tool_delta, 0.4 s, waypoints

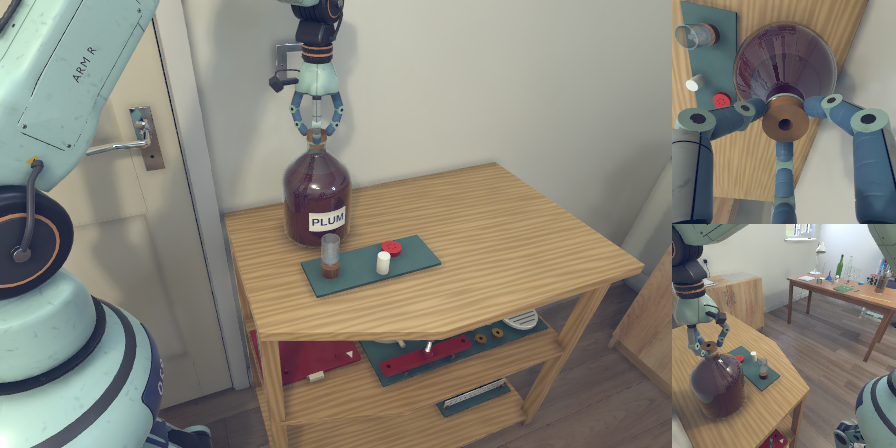R -33 368 826, -1 100 0, -3 0 100, 40, tips 0 -27 146, 25 15 146, -25 15 146. Base. Camera 628, 1 59 80, 100 -2 0

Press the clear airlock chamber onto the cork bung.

R491470470501499498507t500496500i502501500m498501500 B499500500
